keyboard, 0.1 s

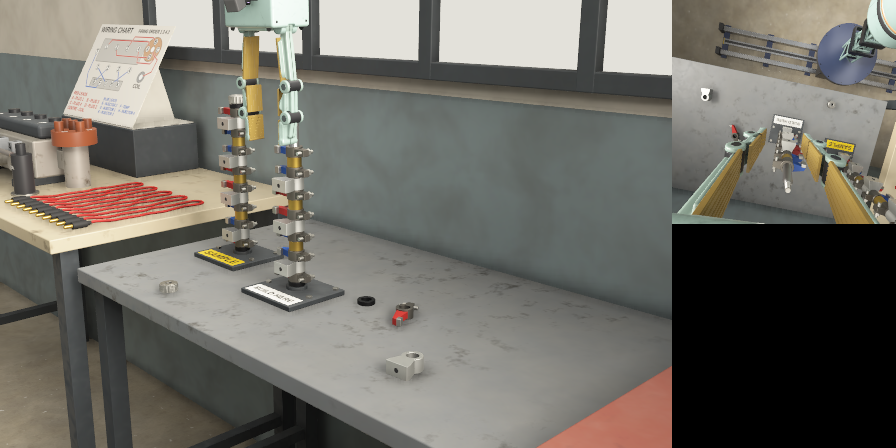R -110 196 1365, 1 100 1, -72 0 70, 69. Camera 1227, 0 26 97, 100 1 0

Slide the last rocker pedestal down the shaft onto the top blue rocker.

> d11 f11 s19 q5
